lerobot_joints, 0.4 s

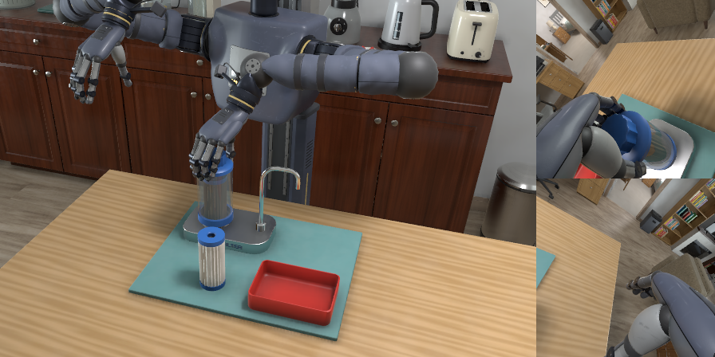R joints 109 36 -76 109 -103 98 -109, 509 -101 310, 0 0 -100, 100 0 0, 96, tips 15 -12 123, 21 106 124, 4 106 125, -13 107 122, -28 104 102. L joints 117 54 -106 131 72 -67 68, 460 147 179, 0 0 -100, -97 26 0, 70, tips 16 -6 125, 22 -91 125, 3 -92 125, -13 -85 122, -28 -87 110. Torso joints 639. Camera 1267 780 760, -73 -45 -51, -54 84 3
{"right_j1.pos": 109.2, "right_j2.pos": 35.6, "right_j3.pos": -76.4, "right_j4.pos": 109.4, "right_j5.pos": -102.7, "right_j6.pos": 97.6, "right_j7.pos": -108.8, "right_grip.pos": 100, "right_thumb_x.pos": 14.9, "right_thumb_y.pos": -12.0, "right_thumb_z.pos": 123.1, "right_index_x.pos": 21.1, "right_index_y.pos": 105.6, "right_index_z.pos": 124.2, "right_middle_x.pos": 3.9, "right_middle_y.pos": 106.3, "right_middle_z.pos": 125.3, "right_ring_x.pos": -12.5, "right_ring_y.pos": 106.7, "right_ring_z.pos": 121.6, "right_little_x.pos": -28.1, "right_little_y.pos": 104.3, "right_little_z.pos": 102.2, "left_j1.pos": 116.8, "left_j2.pos": 54.1, "left_j3.pos": -106.2, "left_j4.pos": 130.9, "left_j5.pos": 71.7, "left_j6.pos": -67.2, "left_j7.pos": 67.6, "left_grip.pos": 73, "left_thumb_x.pos": 15.9, "left_thumb_y.pos": -6.2, "left_thumb_z.pos": 124.8, "left_index_x.pos": 21.8, "left_index_y.pos": -91.2, "left_index_z.pos": 125.3, "left_middle_x.pos": 3.1, "left_middle_y.pos": -91.6, "left_middle_z.pos": 125.1, "left_ring_x.pos": -12.6, "left_ring_y.pos": -85.2, "left_ring_z.pos": 121.9, "left_little_x.pos": -27.6, "left_little_y.pos": -87.0, "left_little_z.pos": 109.6, "t1.pos": 639.2}

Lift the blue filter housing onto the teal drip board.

{"right_j1.pos": 109.1, "right_j2.pos": 35.5, "right_j3.pos": -76.4, "right_j4.pos": 109.4, "right_j5.pos": -102.8, "right_j6.pos": 97.5, "right_j7.pos": -108.7, "right_grip.pos": 100, "right_thumb_x.pos": 14.9, "right_thumb_y.pos": -12.0, "right_thumb_z.pos": 123.1, "right_index_x.pos": 21.1, "right_index_y.pos": 105.6, "right_index_z.pos": 124.3, "right_middle_x.pos": 3.9, "right_middle_y.pos": 106.3, "right_middle_z.pos": 125.3, "right_ring_x.pos": -12.6, "right_ring_y.pos": 106.7, "right_ring_z.pos": 121.6, "right_little_x.pos": -28.2, "right_little_y.pos": 104.3, "right_little_z.pos": 102.2, "left_j1.pos": 118.6, "left_j2.pos": 35.9, "left_j3.pos": -107.3, "left_j4.pos": 125.7, "left_j5.pos": 76.8, "left_j6.pos": -95.2, "left_j7.pos": 119.4, "left_grip.pos": 58, "left_thumb_x.pos": 17.9, "left_thumb_y.pos": -46.0, "left_thumb_z.pos": 117.4, "left_index_x.pos": 20.1, "left_index_y.pos": -65.0, "left_index_z.pos": 123.3, "left_middle_x.pos": 3.8, "left_middle_y.pos": -77.3, "left_middle_z.pos": 123.3, "left_ring_x.pos": -11.9, "left_ring_y.pos": -81.0, "left_ring_z.pos": 121.7, "left_little_x.pos": -27.6, "left_little_y.pos": -87.0, "left_little_z.pos": 109.6, "t1.pos": 639.8}
